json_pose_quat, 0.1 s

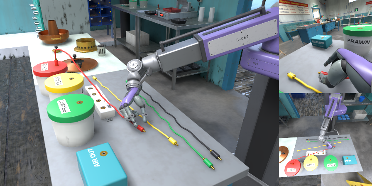R 630 -183 39, -5 70 -71, 100 7 0, 12, tips 15 26 122, 15 69 123, 6 37 87, -9 31 78, -19 32 70. Base. Camera 1045 359 521, -54 -70 -47, -80 61 0
{"arm": {"position": [0.630, -0.183, 0.039], "rotation": [0.278, -0.632, -0.675, -0.262], "gripper": 0.012, "thumb": [0.015, 0.026, 0.122], "index": [0.015, 0.069, 0.123], "middle": [0.006, 0.037, 0.087], "ring": [-0.009, 0.031, 0.078], "little": [-0.019, 0.032, 0.070]}, "base": [0.000, 0.000, 0.000]}

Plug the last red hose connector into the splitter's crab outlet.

{"arm": {"position": [0.631, -0.183, 0.034], "gripper": 0.011, "thumb": [0.016, 0.026, 0.122], "little": [-0.018, 0.033, 0.070]}}
